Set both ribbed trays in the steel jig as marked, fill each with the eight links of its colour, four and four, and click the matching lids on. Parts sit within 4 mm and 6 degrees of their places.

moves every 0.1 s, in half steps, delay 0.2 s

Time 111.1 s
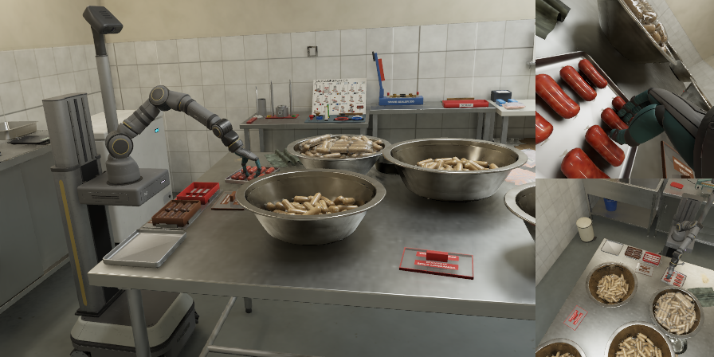C518 R475636692500600500594500465025t513520604i518558605m504558605e386560734

Rt500502500i500497500m500497500
Rt500504500i500495500m500495500
Rt500504500i500495500
Rt500504500i500495500m500495500
Rt500502499i500498499m500499499
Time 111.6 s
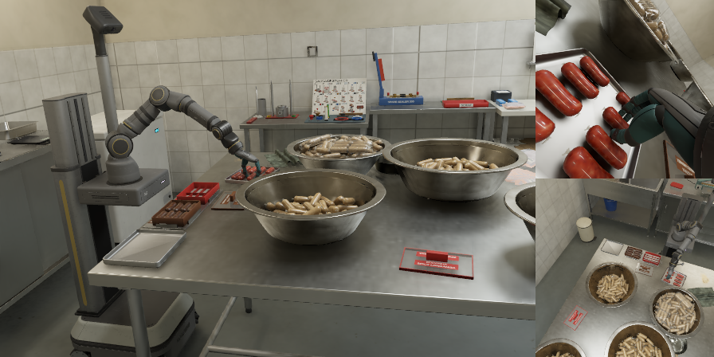C518 R475637692500600500594500465021t513522604i518556605m504556605e386560734

Rt501506499i500496499m500499499
Rt501507498
Rt501508498i500496499m500498499
hold
Ri499495499
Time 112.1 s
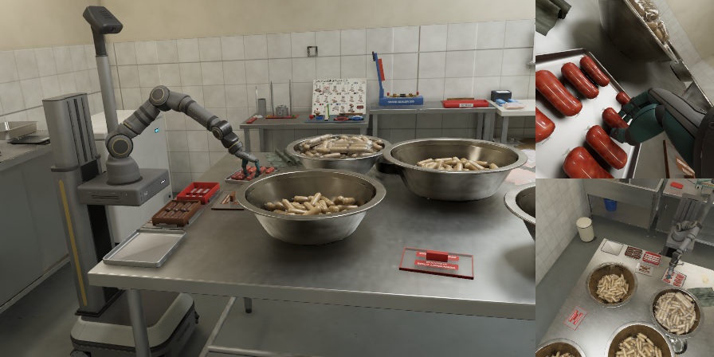C518 R475637692500600500594500465019t513523604i518553605m504554605e386560734

Rt500506499
hold
R500496497
R500476497
R497452495
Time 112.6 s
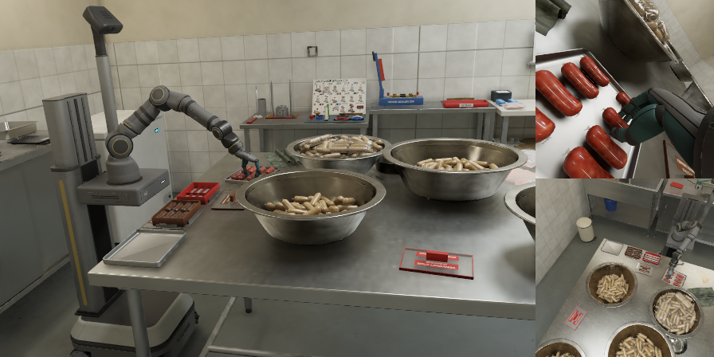C518 R475637692500600500594500465018t513523604i517553606m504554605e386560734

R474434474500498500500e473470497
R447430449501494502500e459456480
R418446421501492502500
R401466403501490502500
R392482395500490500500
